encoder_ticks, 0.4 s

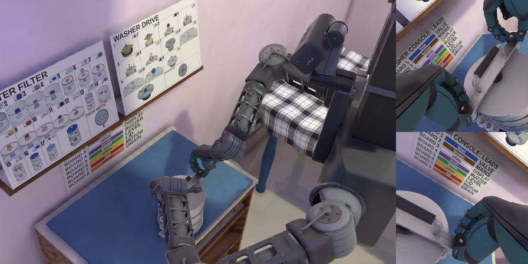R joints 87 31 -113 117 42 -87 121, 467 -91 197, 0 1 -100, 91 -41 0, 20, tips 14 29 124, 24 64 125, 6 64 125, -10 40 59. L joints 68 46 -87 106 58 -46 22, 525 90 197, 0 0 -100, -70 71 0, 20, tips 15 -30 124, 24 -65 125, 6 -64 125, -10 -40 59. Torso joints 456. Base. Camera 156 933 1390, 23 -69 -68, -93 -37 7
3033,2400,767,3381,2526,1057,3424,20,14,29,124,24,64,125,6,64,125,-10,40,59,2816,2574,1053,3255,2710,1523,2294,20,15,-30,124,24,-65,125,6,-64,125,-10,-40,59,456,0,0,2048

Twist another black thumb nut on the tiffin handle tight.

2972,2291,850,3230,2705,842,3734,5,17,42,121,23,58,123,6,59,123,-10,41,57,2846,2535,1051,3113,3142,1500,1624,5,16,-41,121,23,-60,124,6,-58,123,-10,-42,57,456,0,0,2048
